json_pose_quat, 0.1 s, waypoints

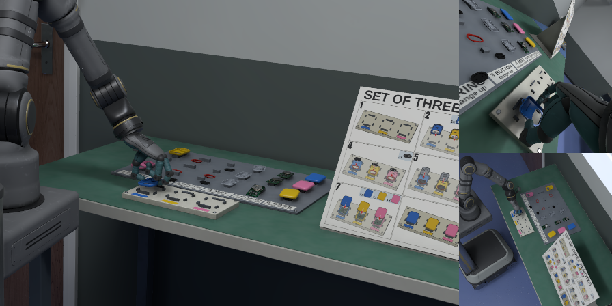R 340 -184 18, 0 0 -100, -21 -98 0, 21, tips 14 16 91, 14 62 92, 5 38 54. Base. Camera -1131 -732 503, 94 24 -25, 26 -96 6
{"arm": {"position": [0.340, -0.184, 0.018], "rotation": [0.002, 0.994, -0.108, -0.001], "gripper": 0.021, "thumb": [0.014, 0.016, 0.091], "index": [0.014, 0.062, 0.092], "middle": [0.005, 0.038, 0.054]}, "base": [0.000, 0.000, 0.000]}

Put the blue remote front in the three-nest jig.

{"arm": {"position": [0.341, -0.184, 0.007], "rotation": [-0.005, 0.994, -0.107, 0.003], "gripper": 0.006, "thumb": [0.013, 0.018, 0.090], "index": [0.014, 0.058, 0.090], "middle": [0.005, 0.037, 0.055]}}
